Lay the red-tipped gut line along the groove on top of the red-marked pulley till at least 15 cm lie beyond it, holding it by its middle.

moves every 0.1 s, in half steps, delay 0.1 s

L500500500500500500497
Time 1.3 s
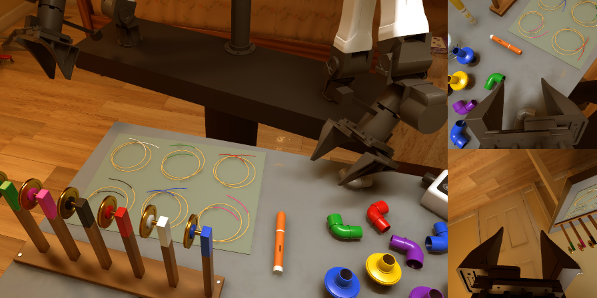C544 R396628448486573433580469449075 L544629372447578467453505588075

L498494501498504496500
L493486504495512491494
L489478506493522486500
L483474507491530482494
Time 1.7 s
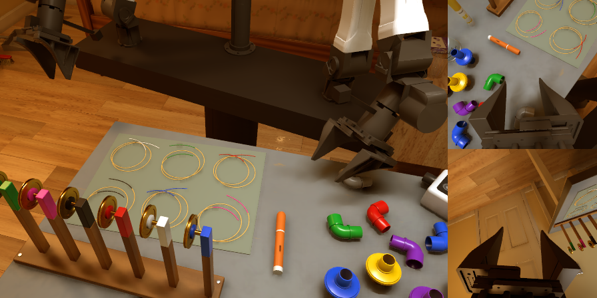C544 R396628448486573433580469449075 L542627374447579470459507591066

L482474509492534480500
L481478515492536480494
L481480515492536480500
L481482515492536480494
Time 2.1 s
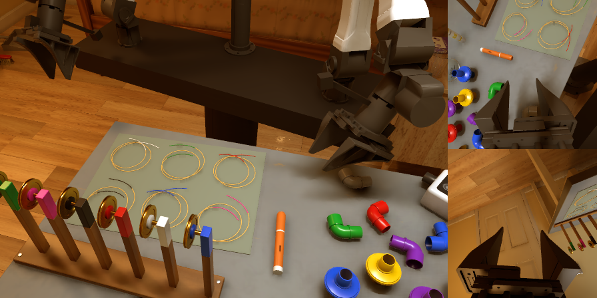C544 R396628448486573433580469449075 L539624376450584477479514597054

L480482513493536479500
L480486513495534478494
L479492516495536478500
L480498517498536479494
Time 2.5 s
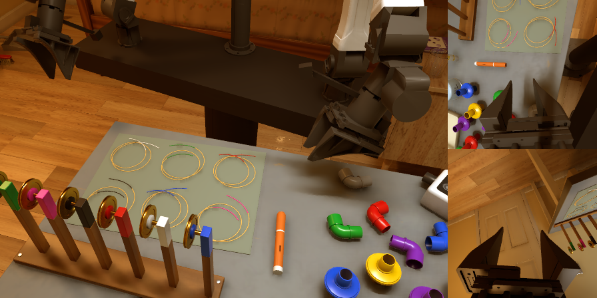C544 R396628448486573433580469449075 L534622380458590486508519598042

L480500517498536479500
L479500516496536479494
L479500516496536479500
L480502517496536479494
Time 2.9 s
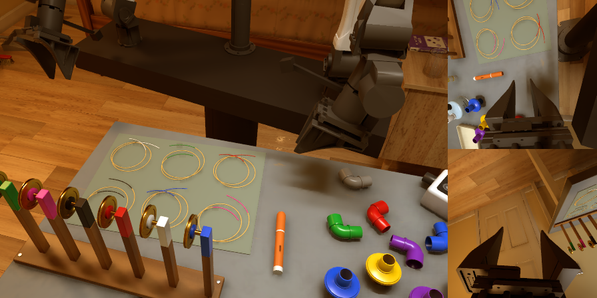C544 R396628448486573433580469449075 L530622383467594492533519593030

L480504517496536479500
L479508516495536478494
L478512514495536478500
L476514515493538479496
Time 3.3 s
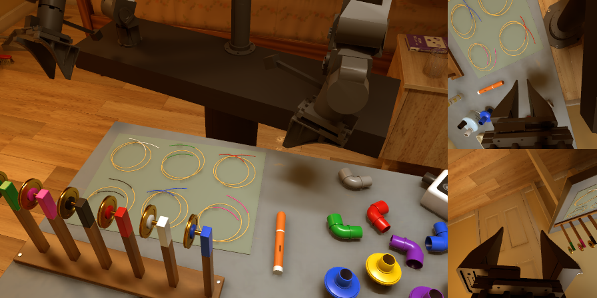C544 R396628448486573433580469449075 L525623386478597495556516581018

L475516513494536480500
L474518507493536481500
L473518505490536480500
L471518506490536480500
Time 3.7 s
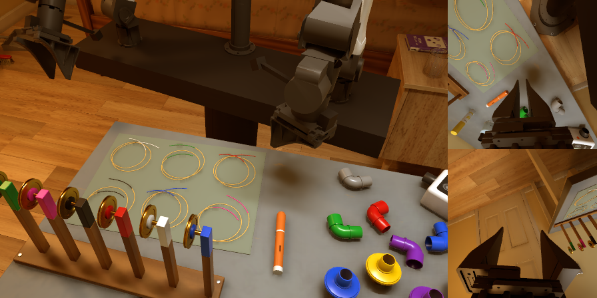C544 R396628448486573433580469449075 L521626389488599496573512567014

L470520507491536482500
L470524507491536482500
L474524507492532484500
L478518505493528486500
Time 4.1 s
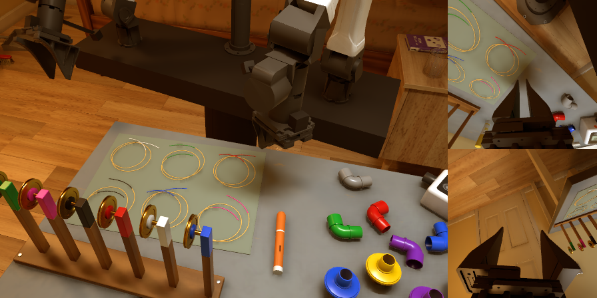C544 R396628448486573433580469449075 L516631392499600493589504546014

L484512499493520490500
L487508498495514494500
L490506494495510496500
L492504493
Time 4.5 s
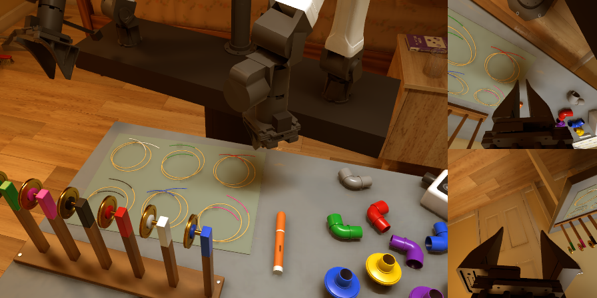C544 R396628448486573433580469449075 L515633394504600491593500538014

hold
L494500492
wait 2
L495504491497502499500
L497524495502502499500
L501546497508500498500
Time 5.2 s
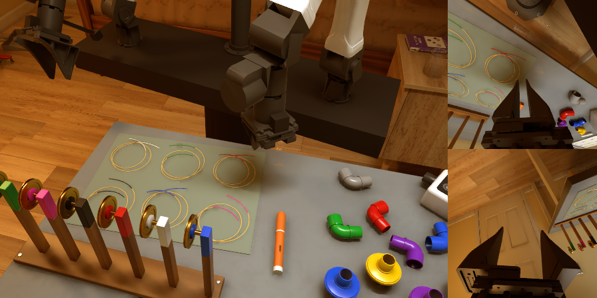C544 R396628448486573433580469449075 L515634394504600492593499537014

L500556500511502499500
L502554499
L502540499506500499500
L503528501504500500500
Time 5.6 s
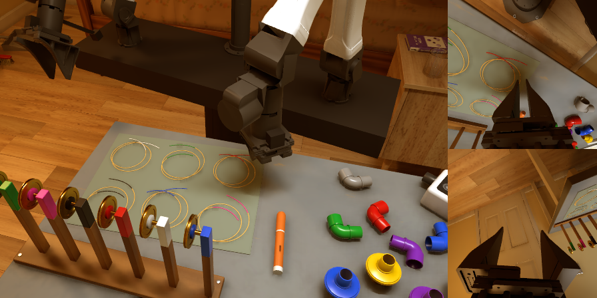C544 R396628448486573433580469449075 L514642393505600495593497536014

L504518503
L502514504
L502510504
hold
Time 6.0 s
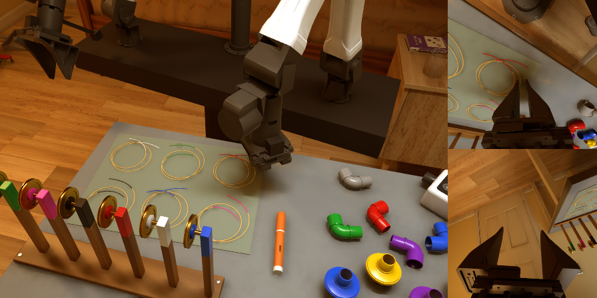C544 R396628448486573433580469449075 L514644393505600496593497536014

hold
L499510503
L497512499501500502500
hold
L500512500
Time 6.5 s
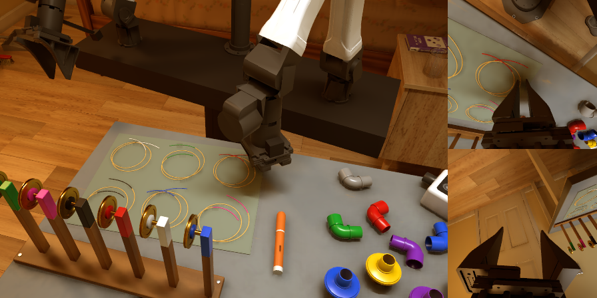C544 R396628448486573433580469449075 L514645392505600496593497536014

L501516502504500498500
L503518505
L506520508505500497500
L511526512509500495497
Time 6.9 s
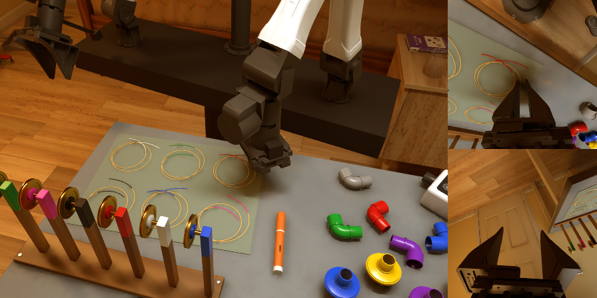C544 R396628448486573433580469449075 L514646392506600496593496536014

L512526514508500494496
hold
L515526515508500494497
hold
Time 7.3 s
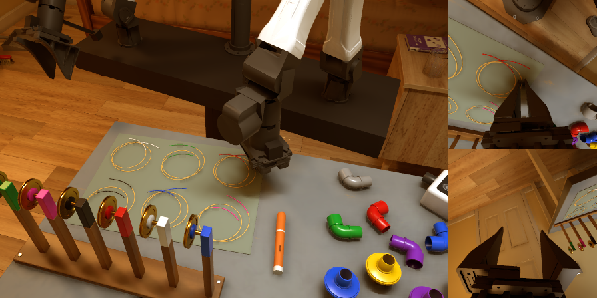C544 R396628448486573433580469449075 L514646392505600496593497536010

L521526518509500491497
hold
hold
hold
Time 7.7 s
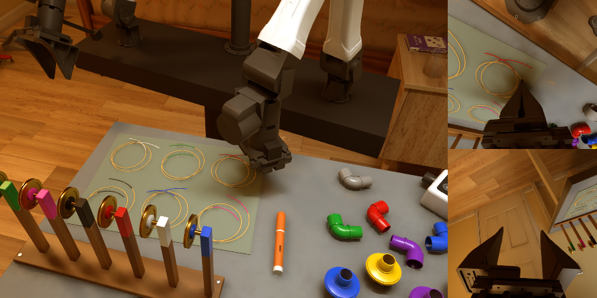C544 R396628448486573433580469449075 L513646392503600496593498536000

L522526520508500489513
hold
hold
hold
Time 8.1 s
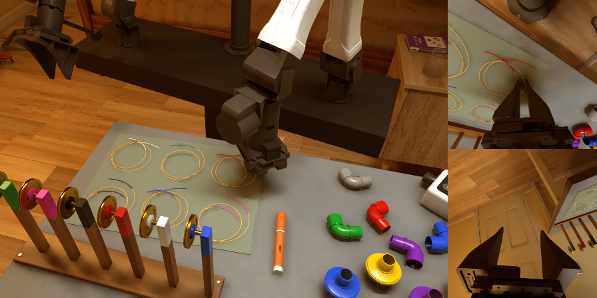C544 R396628448486573433580469449075 L512646391502600495593500537013

L524512517508502489500
L512486505502502495500
L509474504498500496500
L514476506495498496500
L510480502
L503484496
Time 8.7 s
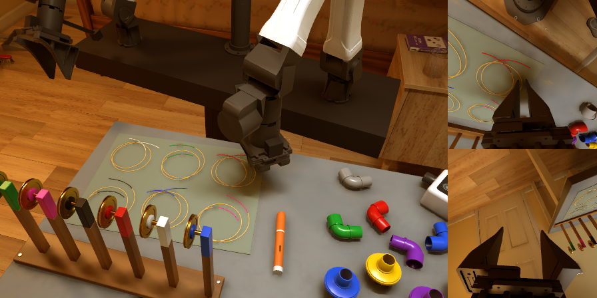C544 R396628448486573433580469449075 L513644393504600495593498537013

L500488496496500500500
hold
L500490496
hold
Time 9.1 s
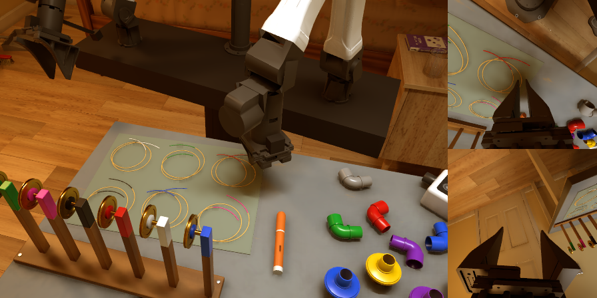C544 R396628448486573433580469449075 L513643392503600494593499537013

hold
L499506494498500496500
L501518493
L502526490497500495500
L503526492497500495500
L511528503503500492500
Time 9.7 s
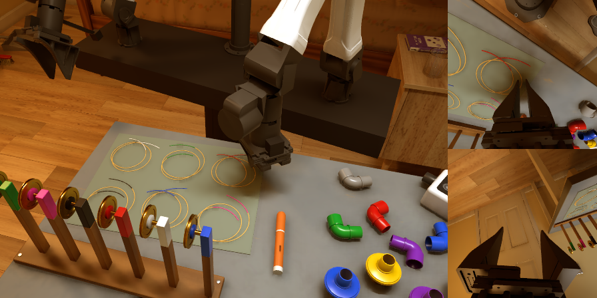C544 R396628448486573433580469449075 L513645391505600494593498537013

L514528513507500492500
L515526515507500492497
hold
L517526516506500490497
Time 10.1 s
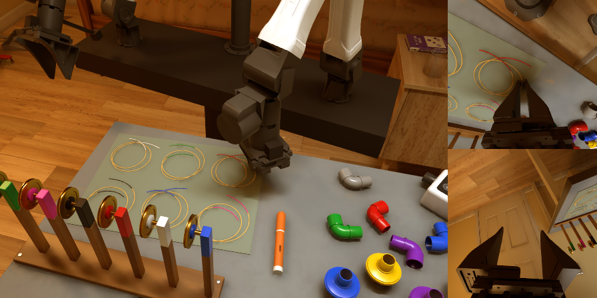C544 R396628448486573433580469449075 L513646391505600494593497537010

hold
L520526517508500489497
hold
hold
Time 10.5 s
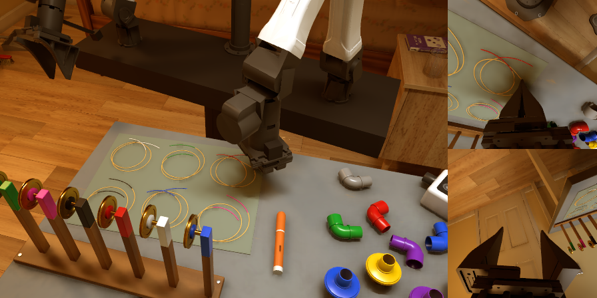C544 R396628448486573433580469449075 L513646391505600494593498537000

hold
L516522514505500493513
L514516511503500494500
L508506507508500498500
L496498502512498505500
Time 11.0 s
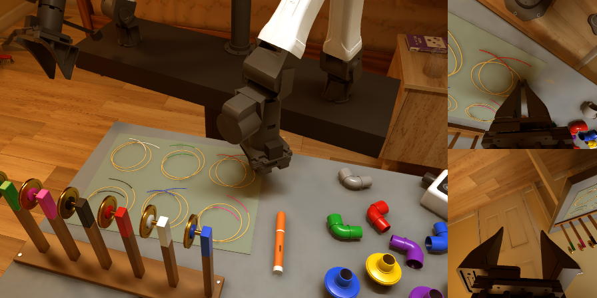C544 R396628448486573433580469449075 L514646391506600494593496537013

L494494501514496506500
L495492498512496505500
hold
hold
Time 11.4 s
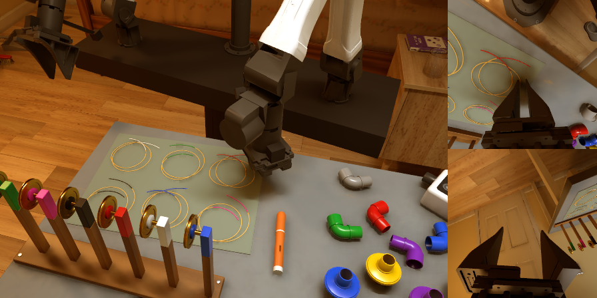C544 R396628448486573433580469449075 L514645392503600501592496539013

L497498499
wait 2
L495500494499500503500
L494502492497500504500
L495508494499500503500
L497516499503500501500
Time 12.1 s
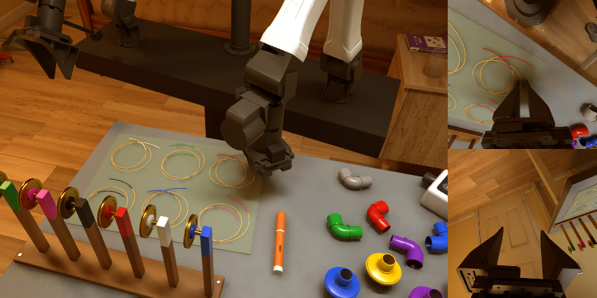C544 R396628448486573433580469449075 L513645391502600500592498539013

L504522507505500497500
L508522512507500496500
L510522511507500496487
hold
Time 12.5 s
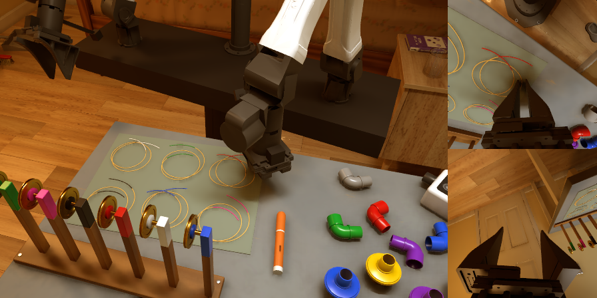C544 R396628448486573433580469449075 L513646390502600500592498539003

hold
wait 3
L503494505498500496500
L495466498490502498500
L494444497484502499500
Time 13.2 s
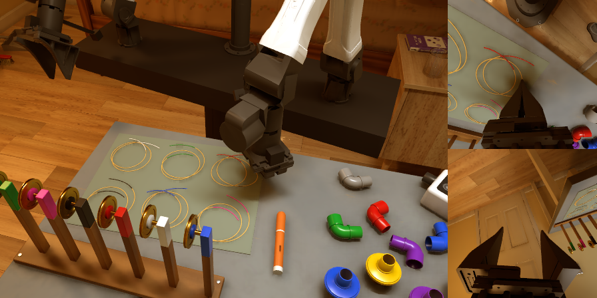C544 R396628448486573433580469449075 L513645391503600499592498539000

L488430495478504500500
L486422489472504499500
L485414488469506496500
L489406492465506493500
